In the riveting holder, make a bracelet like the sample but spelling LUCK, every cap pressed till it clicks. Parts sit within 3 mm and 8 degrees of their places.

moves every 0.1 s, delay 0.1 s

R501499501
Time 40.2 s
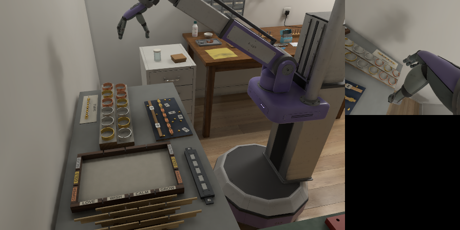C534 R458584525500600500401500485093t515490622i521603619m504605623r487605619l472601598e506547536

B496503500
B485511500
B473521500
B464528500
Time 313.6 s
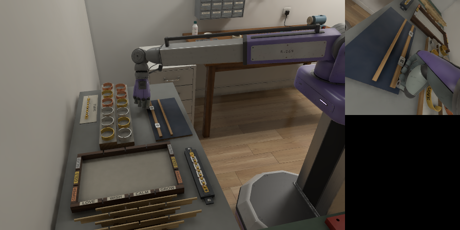C534 R469661505499598517507517402000t518538604i520554603m506535584r492531576l482532567e489603518

R501497501m500498496r500499496
R501495500i501496497m500499496r500499496l501500496
R501492500m500499496r500499496l501500497
R501488500
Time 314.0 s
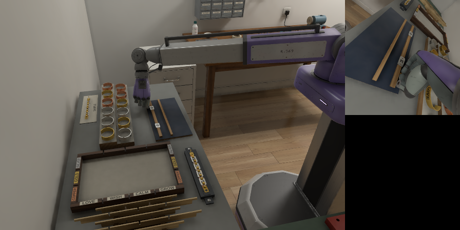C534 R469660505499598517507517402000t518538604i520554603m506533579r492530572l483531563e489602519

R501489500m500500496r500499496l501500498
R501493500
hold
Ri501496498m500500498r500500497
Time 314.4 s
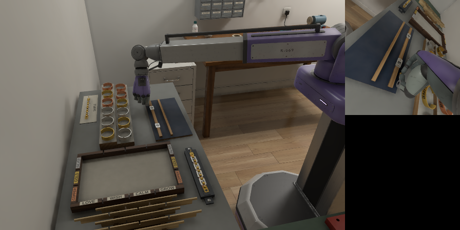C534 R469657505498598517507517402000t518538604i520554603m506532575r492529568l483531559e489599518

hold
R502498500500501500500
R503494497499508500500i500497498r500501498
R506490491498516500500m500500501r500501499l500500502
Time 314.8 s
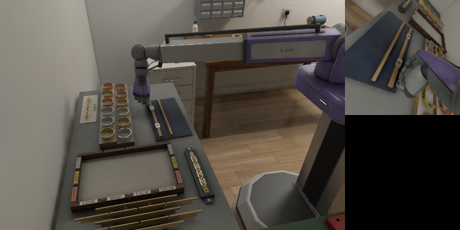C534 R469657505499598517507517402000t518538605i520554603m507532573r492529567l483531559e489599518

R512488480497520500500m500501502r499501500
R519488468497521500500t500503498m500501503l500500503
R525492458497521501500i501498499r499500501
R529495451497521501500m500500502l501501503
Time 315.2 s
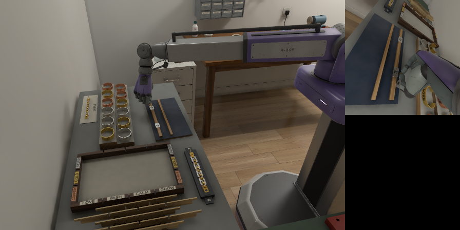C534 R473653498503599514483515403000t518538604i520554603m507533575r492530568l483531560e497596514

R531498449497521501500i500498499
R531499448498521501500
R530499449498521502500m500500501r500500499
R531499449497521502500
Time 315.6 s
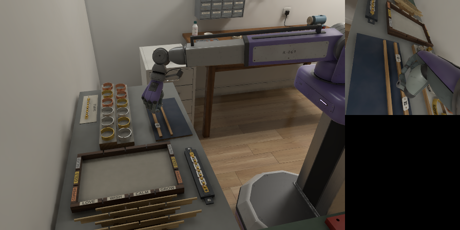C534 R484652478505599510456511411000t518538604i520554603m507533577r492530569l483531562e516596497

R531499450497520502500r500500499l501500502
R531499449497521501500
R530499448498521502500
R530499449498521502500
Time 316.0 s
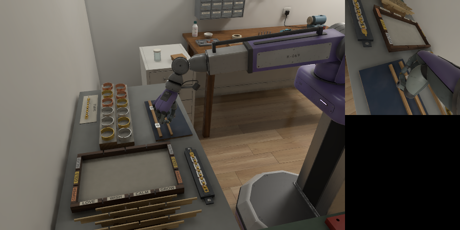C534 R496652458505600506432508427000t518538604i520554603m507533577r492530570l483531562e534596479

R531499449498521502500
R531500450498521502500
R529502451498521503500
R526504456498521503500
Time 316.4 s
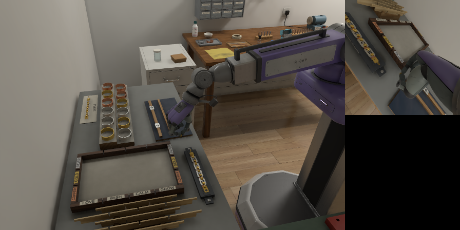C534 R508652437504600503414505449000t518538604i520554603m507533577r492530570l483531562e552596459

R520507466498521502500
R514508478498519502500
R507508489499513501500
R504505496
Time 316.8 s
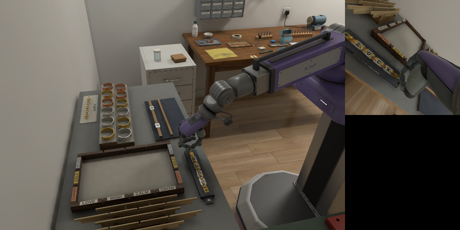C534 R515655423500600500403501474000t518538604i520554603m507533577r492530570l483531562e564599443

R501502499500502500500
hold
hold
hold
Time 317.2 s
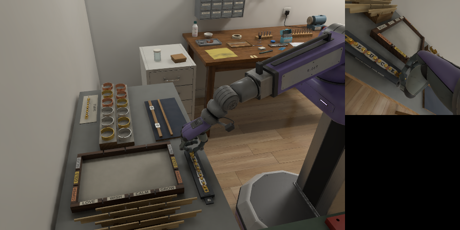C534 R516656422500600500402500480000t518538604i520554603m507533577r492530570l483531562e565601441

hold
hold
R500500502
hold
R500499502
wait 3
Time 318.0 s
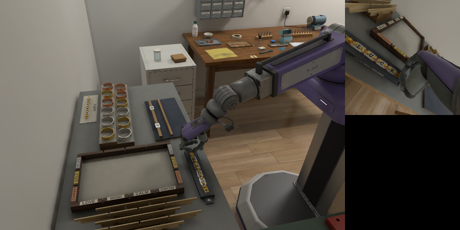C534 R516656422500600500402500480000t518538604i520554603m507533577r492530570l483531562e565601441

R500502501
R500505501
R500506501
R500505501
hold
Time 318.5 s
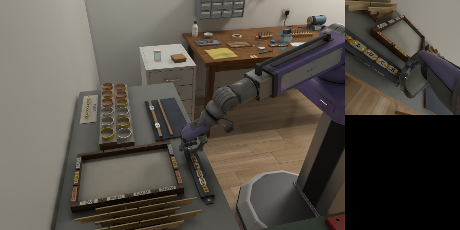C534 R516658422500600500402500480000t518538604i520554603m507533577r492530570l483531562e565602441

hold
R501500501
hold
hold
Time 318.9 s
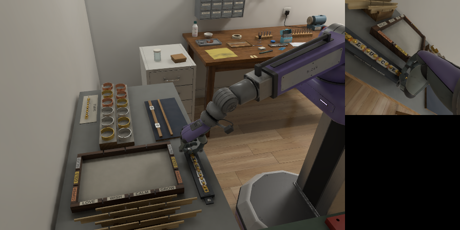C534 R516659422500600500402500480000t518538604i519554603m507533577r492530570l483531562e565603441

hold
R500503501t499504497i501496497m500501502r499500500l500500502
R500505501t500510494i502490494m500501501
R500507501t501516489i503485489m500500499r500500497l501500500
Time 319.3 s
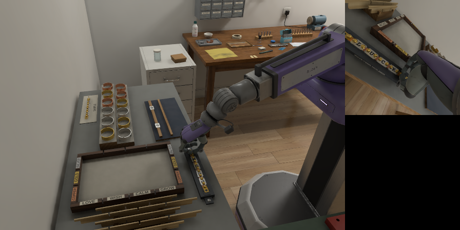C534 R516659422500600500402500480000t518538603i519555603m507533578r491530571l483531563e565603441

R500509501t502519487i504482486m500499496l501500497
R500511501m500499496r501499496
R500512501m500499496r500499496l501500497
R500513501m500499496r500500496l501500497
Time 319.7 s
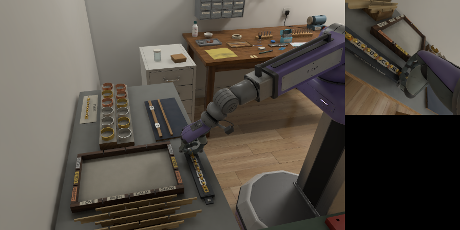C534 R516659422499600500402499480000t518539603i520555602m507533575r492529568l483531560e565603441

R500512501
R500509501i504482487m500500497r500500496
R500505501
R500503501
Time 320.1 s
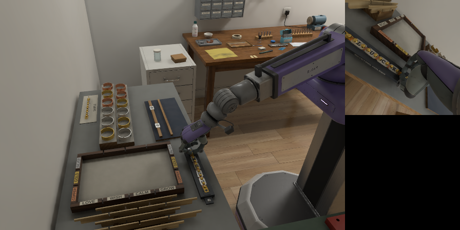C534 R516659422500600500402499480000t518539603i520555602m507532571r492529565l483531557e565604441

R500500501
hold
hold
hold
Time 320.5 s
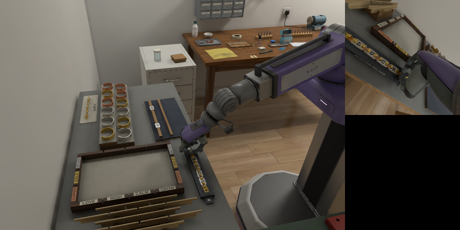C534 R516659422500600500402500480000t518539604i519555603m507532570r492529564l483531557e565603441

R500501501
Rt502514491i503487490r500500499
Rt501504498i501496498
Rt500499500i500501500r499500500
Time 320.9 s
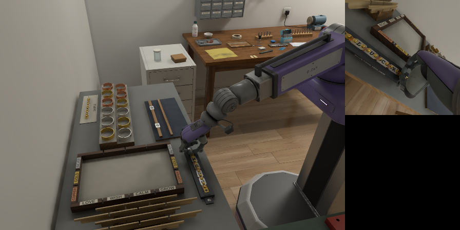C534 R516659422500600500402500480000t518539604i519555603m507532570r492529564l483531557e565603441

Rr499500500
Rt500498500r500500499
Ri500502501r500500499
Rt500496501i499505502
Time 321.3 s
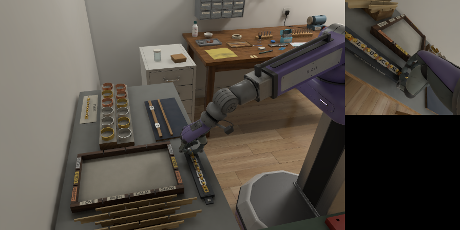C534 R516659422500600500402500480000t518537603i520555603m507532570r492529564l483531557e565603441

Rt500493502i498511503m500500503r500500503l500500502
Rt500492501i497513502m500502510r500499506l500500508
Rt500496501i499507501m500501508r499501509l500500507
Rt500499499i500501500m500500508l500501509
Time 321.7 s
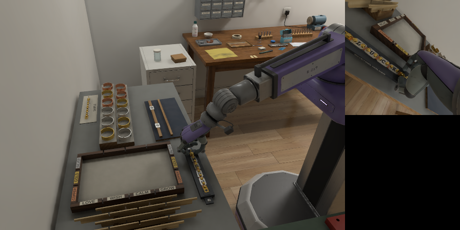C534 R516659422500600500402500480005t518530605i518566605m507533576r492528569l483530561e565603441

Rm500501506
Rm500501505r500501503l500501505
R500497501r500501503l500502504
R500495501m499501503l500501502
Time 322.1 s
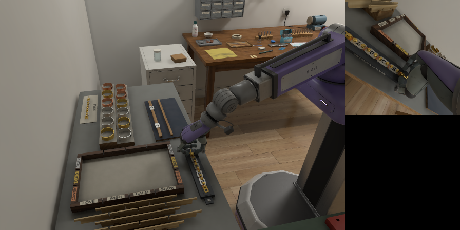C534 R516659422500600500402500480005t518530604i518566605m507534583r492530576l482531568e565603441

R500493501m499501502r500501501l500501502
R501491501m500501502
R501487502m500502502
R501484503
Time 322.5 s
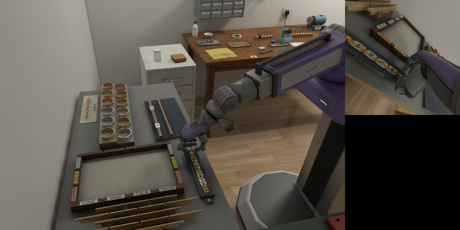C534 R516657422500600500402500480005t518530604i518566605m506535585r492531578l482532570e565601441

R502483507l500500501
R503486511
R504491515
R503495516
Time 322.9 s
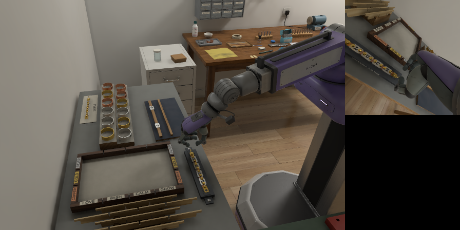C534 R517651425500600500402500480006t518530604i518566605m506536587r492531578l482532570e566597443

R503498514
R502499510
hold
hold
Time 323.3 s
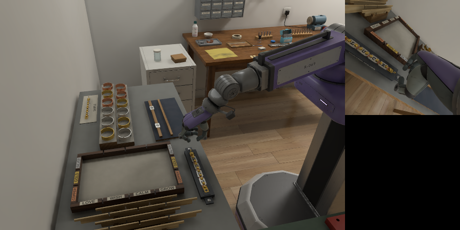C534 R518650430500600500402500480006t518530604i518566605m506536587r492531578l482532570e567596448

hold
R500493501t500498500i500502500
R500484501t499494500i499505500
R501472501t499492501i499508500
R501464500t499490503i499510500
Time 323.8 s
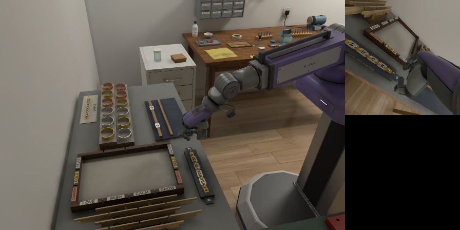C534 R518648430500600500402500480009t517528604i518568605m506536587r492531578l482532570e567593448

R499458500t498489504i498511503
R499459500t498489507i498511508
R499465500t499491507
R500473500
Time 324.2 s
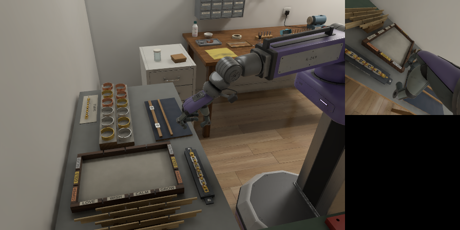C534 R517633429500600500402500480029t516515608i516581609m506536587r492531578l482532570e567582448

R500483499t500498502
R499492498
hold
hold
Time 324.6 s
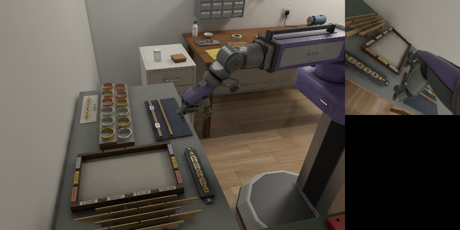C534 R517625429500600500402500480036t515510613i515585613m506536587r492531578l482532570e567576447

hold
hold
hold
hold
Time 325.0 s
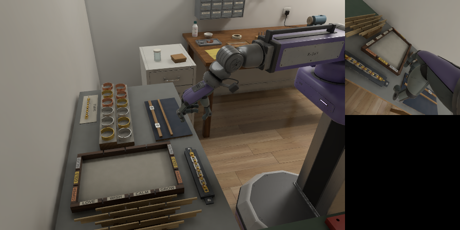C534 R517625428500600500402500480035t515510613i515585613m506536587r492531578l482532570e567576447

hold
hold
hold
hold
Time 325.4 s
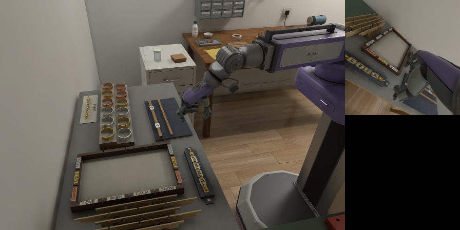C534 R517625428500600500402500480035t515510613i515585613m506536587r492531578l482532570e567576447

done
